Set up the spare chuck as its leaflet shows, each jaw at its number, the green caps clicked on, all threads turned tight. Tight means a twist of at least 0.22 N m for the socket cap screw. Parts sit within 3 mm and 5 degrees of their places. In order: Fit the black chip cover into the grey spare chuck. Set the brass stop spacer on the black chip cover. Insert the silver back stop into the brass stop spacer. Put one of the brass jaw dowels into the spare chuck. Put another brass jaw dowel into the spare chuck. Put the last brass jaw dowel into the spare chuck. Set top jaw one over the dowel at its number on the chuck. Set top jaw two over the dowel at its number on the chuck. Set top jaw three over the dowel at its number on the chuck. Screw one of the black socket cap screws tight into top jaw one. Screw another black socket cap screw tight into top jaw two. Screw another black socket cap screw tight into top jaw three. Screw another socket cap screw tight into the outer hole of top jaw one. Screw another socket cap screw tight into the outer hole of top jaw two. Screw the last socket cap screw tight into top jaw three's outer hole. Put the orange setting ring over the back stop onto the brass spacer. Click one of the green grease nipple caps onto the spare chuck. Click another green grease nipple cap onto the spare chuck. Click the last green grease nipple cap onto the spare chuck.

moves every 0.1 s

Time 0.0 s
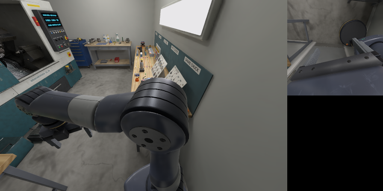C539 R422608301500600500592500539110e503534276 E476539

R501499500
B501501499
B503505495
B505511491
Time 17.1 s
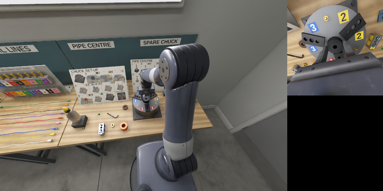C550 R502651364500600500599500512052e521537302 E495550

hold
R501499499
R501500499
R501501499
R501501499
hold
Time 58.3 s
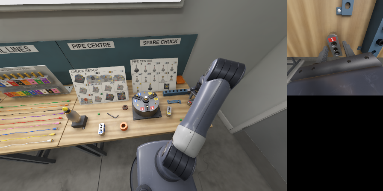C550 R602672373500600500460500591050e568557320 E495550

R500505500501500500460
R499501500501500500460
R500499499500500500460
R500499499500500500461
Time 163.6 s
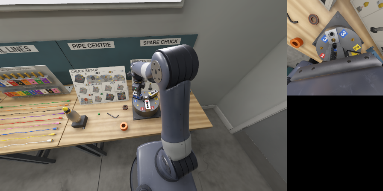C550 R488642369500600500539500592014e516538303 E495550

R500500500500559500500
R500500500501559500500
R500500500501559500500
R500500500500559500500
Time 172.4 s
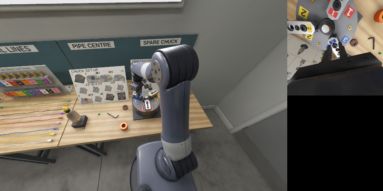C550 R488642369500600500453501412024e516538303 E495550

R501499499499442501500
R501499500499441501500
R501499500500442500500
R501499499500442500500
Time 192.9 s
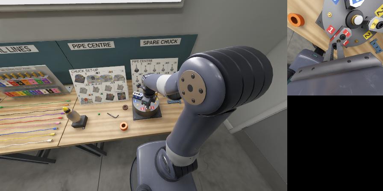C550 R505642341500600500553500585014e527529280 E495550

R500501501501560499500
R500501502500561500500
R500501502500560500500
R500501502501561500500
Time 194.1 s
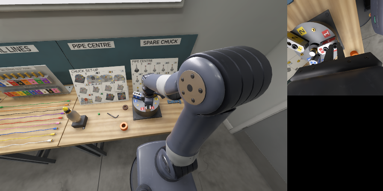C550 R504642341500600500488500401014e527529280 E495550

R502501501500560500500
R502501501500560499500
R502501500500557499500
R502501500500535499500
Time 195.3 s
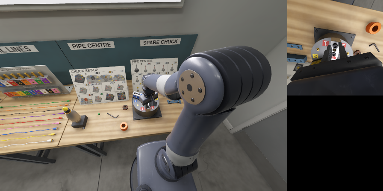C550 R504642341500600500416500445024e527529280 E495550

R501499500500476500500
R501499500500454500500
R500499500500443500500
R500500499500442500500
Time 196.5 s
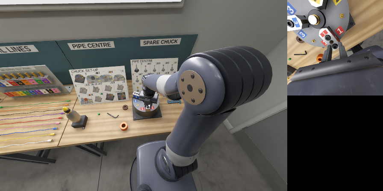C550 R505642341500600500599500486024e527529280 E495550

R501500500500442500500
R501500500500442500500
R500500500500442500500
R500499500500443500500
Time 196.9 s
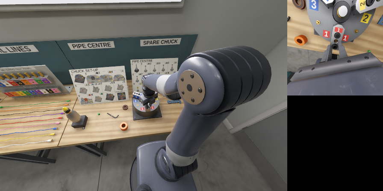C550 R504642341500600500574500567024e527529280 E495550

R501499499500442500500
R501500499500442500500
R501500500500443500500
R500500500500442500500
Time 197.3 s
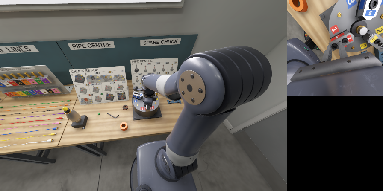C550 R505642341500600500498500600024e527529280 E495550

R501499500500441501500
R501499500500441501500
R501500500500441500500
R500500499500446500476
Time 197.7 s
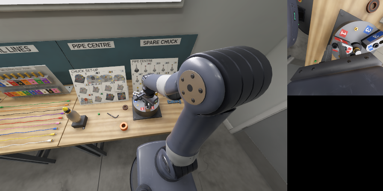C550 R505642341500600500422500562024e527529280 E495550

R500500499500467500500
R501499500500488500500
R501499500500498500500
R501500500500504500500
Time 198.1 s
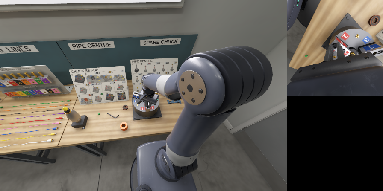C550 R505642341500600500411500546014e527529279 E495550

R501500500500525500500
R501500500500546500500
R500500500500555500500
R500500500500558500500
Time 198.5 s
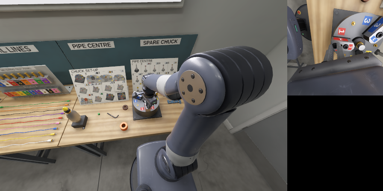C550 R505642341500600500458500591014e527529280 E495550

R500500500500559500500
R500500501500559499500
R500500501500558499500
R500500501500558500500
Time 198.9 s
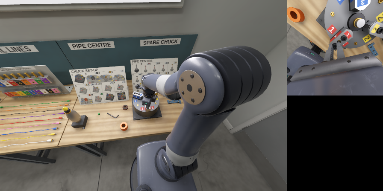C550 R505642341501600500543500590014e526529280 E495550

R500500501501558500500
R500500501501559500500
R500500501501558500500
R501500501500558500500
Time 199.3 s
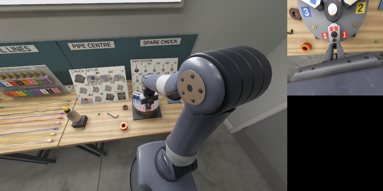C550 R504642341500600500597500524014e527529280 E495550

R501500501500558500500
R501500501501558499500
R501500501501558499500
R501500501500558500500
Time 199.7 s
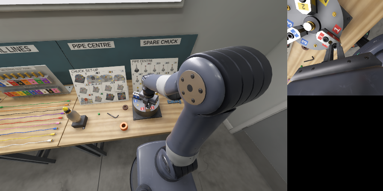C550 R504642341500600500581500442014e527529280 E495550

R501500501500558500500
R501500501500558499500
R501500501500557499500
R501500501500558499500
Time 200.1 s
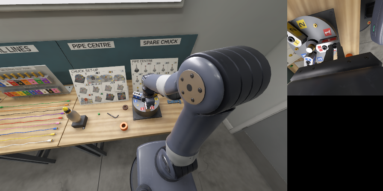C550 R504642341500600499508499400014e527529280 E495550

R502500501501559499500
R502500501501559499500
R502500501500558500500
R501500501500555500500
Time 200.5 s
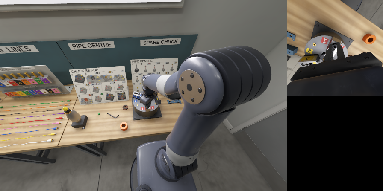C550 R504642341499600500428499430014e527529280 E495550

R501500500500533499500
R501500500500511499500
hold
hold
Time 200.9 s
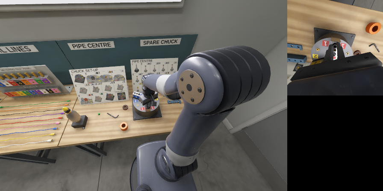C550 R504642341500600500416500445014e527529280 E495550

R501500500501500500510
hold
R501500500500500500500
hold
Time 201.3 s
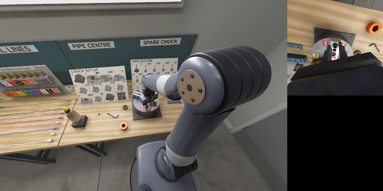C550 R504642341500600500416500446024e527529280 E495550

R501499500500496500500
R501499500500476500500
R501499500500454500500
R500500499500443500500
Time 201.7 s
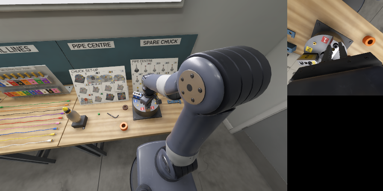C550 R505642341500600500449500414024e527529280 E495550

R500500499500443501500
R501499500500441501500
R501499500500441500500
R501500500500441500500
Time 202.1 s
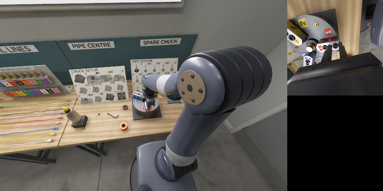C550 R504642341500600500533500406024e527529280 E495550

R500500500500442500500
R501500500500442500500
R501499499500443500500
R501499499499443501500
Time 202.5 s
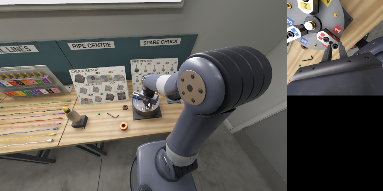C550 R505642341500600500594500465024e527529279 E495550

R500500500499441501500
R500500500500442500500
R501500500500442500500
R501500499500442500500
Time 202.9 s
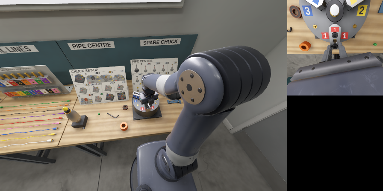C550 R505642341500600500592500540024e526529280 E495550

R501500500500442501500
R500499500500441501500
R501499500500441500500
R501499499500442500500
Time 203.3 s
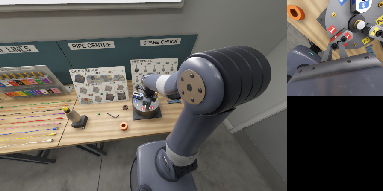C550 R505642341500600500518500598024e527529280 E495550

R501500499500443500500
R500500500500442501500
R500500500500443501500
R501499500500442500500
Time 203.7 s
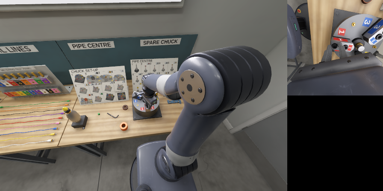C550 R505642341500600500437500578024e527529280 E495550

R501499500500445500476
R500499500500465500500
R501500500500488500500
hold
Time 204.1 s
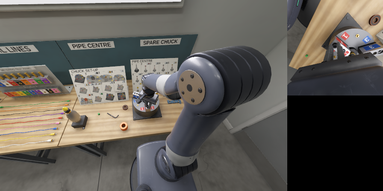C550 R505642341500600500411501545014e527529280 E495550

R500500500500504501500
R500500500501524500500
R500500500501546500500
R500500500500556500500
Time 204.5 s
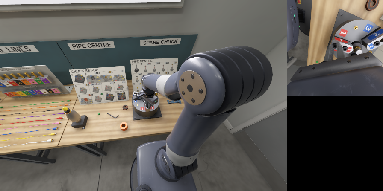C550 R505642341500600500440500580014e526529279 E495550

R500500500500559500500
R500500500500558500500
R500500501500558500500
R500500501500558500500
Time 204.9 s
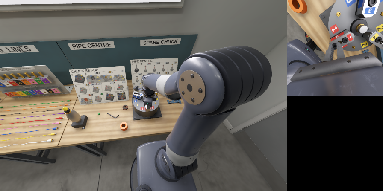C550 R505642341500600500523500597014e527529280 E495550

R500500501501558500500
R500500501501558500500
R500500501500558500500
R500500502500559500500
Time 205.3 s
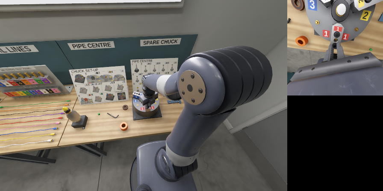C550 R505642341500600499589500545014e527529280 E495550

R500500502501558499500
R500500502501558499500
R501500502501559500500
R501500502501559500500
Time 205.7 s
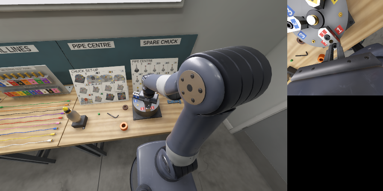C550 R504642341500600499592500461014e527529280 E495550

R501500502501558500500
R501500502500559499500
R502500502500558499500
R502500502501558499500
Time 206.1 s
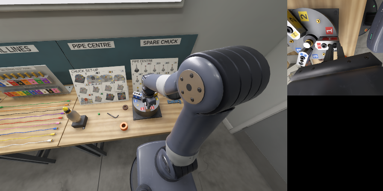C550 R504642341500600499529499404014e527529280 E495550

R502500501501558499500
R502500501501558499500
R502500501501559499500
R502500501500559499500
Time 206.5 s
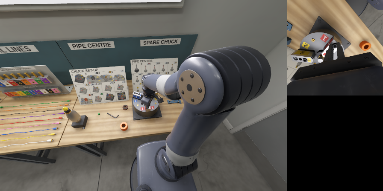C550 R504642341500600500445500416014e527529280 E495550

R502500500500555499500
R502500500501534500500
R502500500501512500500
hold
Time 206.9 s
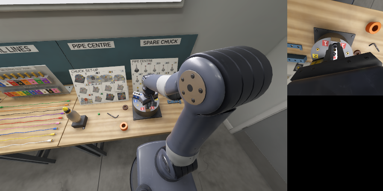C550 R504642341499600500416500446014e527529280 E495550

hold
R501500500500499499510
hold
hold
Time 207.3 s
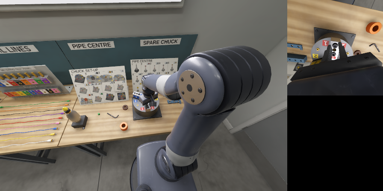C550 R504642341500600500416500446024e527529280 E495550

hold
R501499500500496500500
R501499500500476500500
R501499500500454501500
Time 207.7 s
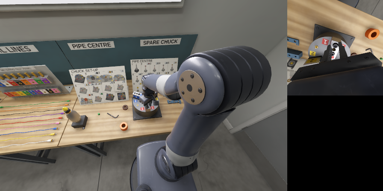C550 R504642341500600500432500427024e527529280 E495550

R501500499500444501500
R501500499500442500500
R500499500500441500500
R500499500500442500500
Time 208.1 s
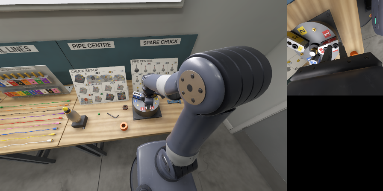C550 R504642341500600500511500401024e527529280 E495550

R501500500500442500500
R501500499500441500500
R501500500499442500500
R500499500499442500500
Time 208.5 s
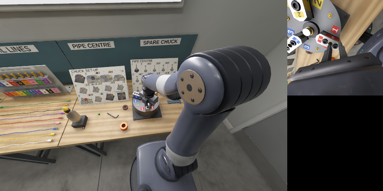C550 R505642341501600500584499445024e526529280 E495550

R500500500500442501500
R501500499500441501500
R501500499500442500500
R501499500500441500500
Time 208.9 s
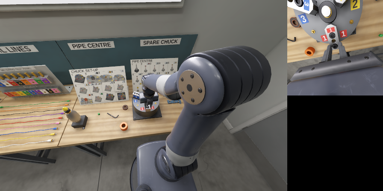C550 R504642341500600500596500529024e526529280 E495550

R501499500500442500500
R501500500500443501500
R500500500500441501500
R500500500500442500500
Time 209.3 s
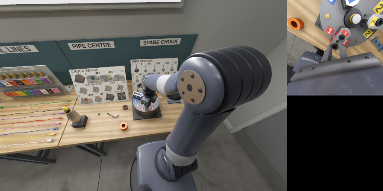C550 R504642341500600500540500592024e527529280 E495550

R500499500500441500500
R501499499500441500500
R501500499500442500500
R501500500500442500500
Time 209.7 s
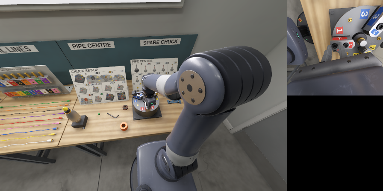C550 R504642341500600500455500589024e527529280 E495550

R501500500500441500500
R501500500500447501476
R500500500500467501500
R500499500500487500500
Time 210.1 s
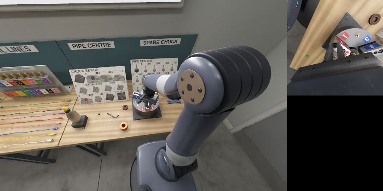C550 R505642341500600500411500546014e526529280 E495550

hold
R500499500500504500500
R500499500500525500500
R500499500500546500500
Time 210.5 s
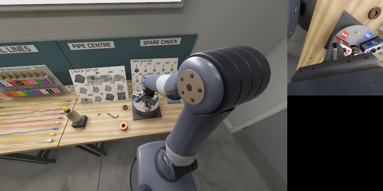C550 R505642341500600500424500565014e526529280 E495550

R500499500500557500500
R500499500500559500500
R500499500501559500500
R500499501501560500500
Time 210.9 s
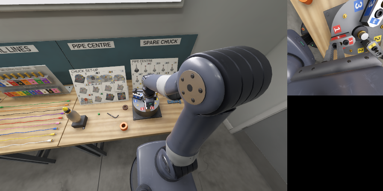C550 R505642341500600500500500600014e527529280 E495550

R499499501500560500500
R499499501500560500500
R499499501500558500500
R500499502501558500500
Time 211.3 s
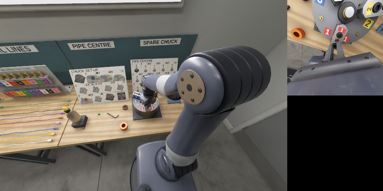C550 R505642340500600499577500564014e526529280 E495550

R500499502501558500500
R500499502501559500500
R500499502501559500500
R500499502501559499500
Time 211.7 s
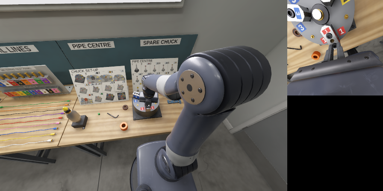C550 R504643340500600499600500493014e527529280 E495550

R501499502500559499500
R501499502501559500500
R501499502501558500500
R502499502501558499500
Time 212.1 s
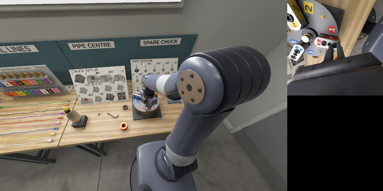C550 R504643341500600499550500413014e527529280 E495550

R502499502500560499500
R502499502500559499500
R502499501501558499500
R502500501501559499500
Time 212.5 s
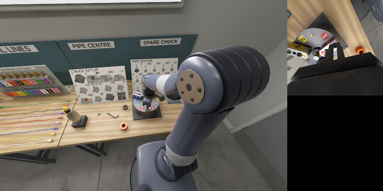C550 R504643341500600500465500406014e527529280 E495550

R502500501501559499500
R502500501500554499500
R502499500500534500500
R502499500500512500500
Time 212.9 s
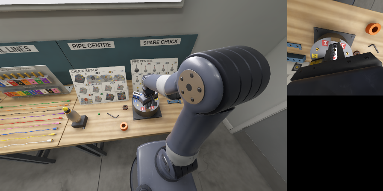C550 R504643341499600500417499445014e527529280 E495550

hold
hold
R501499500500501499510
hold
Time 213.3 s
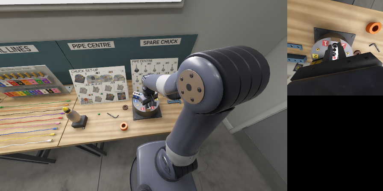C550 R504642341500600500416500446023e526529280 E495550

R501500500500500500500
hold
R501500499500496500500
R501499499500477500500
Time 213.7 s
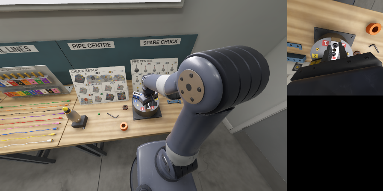C550 R504643341500600500420500440024e526529280 E495550

R501499500500456500500
R501499500500446501500
R500499500500444501500
R500499500500444500500
